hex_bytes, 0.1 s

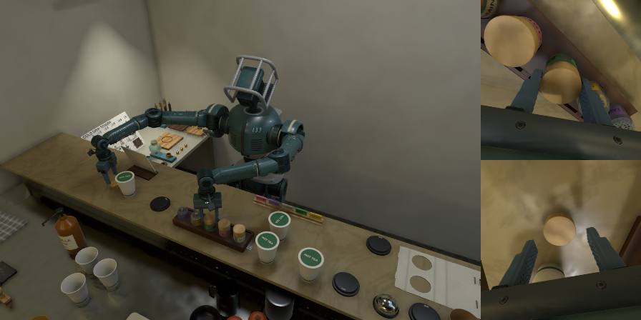R -672 1000 1272, 1 100 1, 14 -1 99, 66. L -149 974 953, 0 100 -2, -100 0 -5, 48. Base. Camera 1063, -1 58 81, 100 2 0

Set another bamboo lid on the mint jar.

8008008008008008006578018008288017F2800A3C800800800
